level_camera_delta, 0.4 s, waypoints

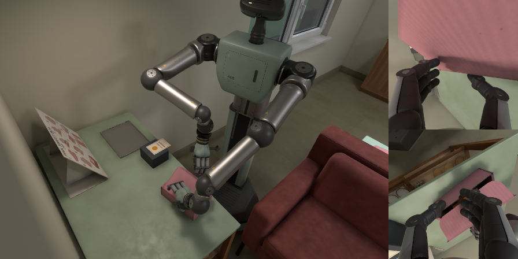R 80 934 778, -8 93 -35, 33 -31 -89, 28, tips 0 -24 145, 23 22 147, 0 22 147, -23 21 146. L -18 959 644, -40 69 60, 26 72 -65, 56, tips 0 38 145, 23 -35 147, 0 -36 147, -23 -35 147. Base. Camera 1824, 4 65 75, 100 -7 0

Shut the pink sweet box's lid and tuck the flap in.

R488517486481501516501t500500500i500499500m500499500r500503501 L500501501500500500501t500499500i500499500m500500500r500500500 B500500500
